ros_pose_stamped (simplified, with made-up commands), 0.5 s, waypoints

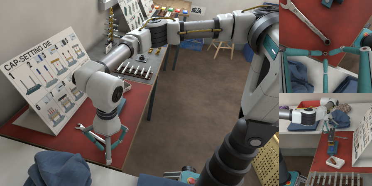R 476 184 -4, 0 0 -100, -100 6 0, 23, tips 0 -18 167, 16 9 167, -16 9 167. Base. Camera 313 575 597, 15 -79 -60, -96 -25 9
pose: {position: {x: 0.4756, y: 0.1842, z: -0.0041}, orientation: {x: 0.684, y: -0.729, z: 0.000, w: 0.000}}
gripper: {position: 0.0235}
thumb: {thumb_x: 0.0000, thumb_y: -0.0182, thumb_z: 0.1674}
index: {index_x: 0.0157, index_y: 0.0087, index_z: 0.1671}
middle: {middle_x: -0.0158, middle_y: 0.0092, middle_z: 0.1675}
base: {forward: 0.0000, left: 0.0000, turn_left: 0.000}

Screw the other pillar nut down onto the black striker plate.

pose: {position: {x: 0.4757, y: 0.1842, z: -0.0175}, orientation: {x: 0.684, y: -0.729, z: 0.000, w: -0.001}}
gripper: {position: 0.0234}
thumb: {thumb_x: 0.0000, thumb_y: -0.0181, thumb_z: 0.1675}
index: {index_x: 0.0156, index_y: 0.0088, index_z: 0.1670}
middle: {middle_x: -0.0159, middle_y: 0.0092, middle_z: 0.1674}
base: {forward: 0.0000, left: 0.0001, turn_left: 0.000}
